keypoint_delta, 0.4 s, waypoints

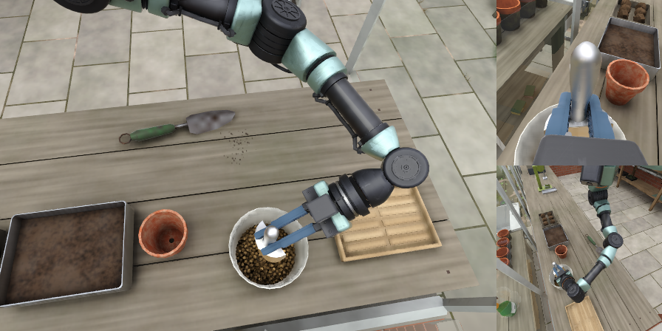R 39 495 99, -80 49 -34, -40 -3 92, 17. Camera 693, 2 90 44, 100 -2 0

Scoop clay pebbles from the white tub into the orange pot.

R504503504491493513504494482
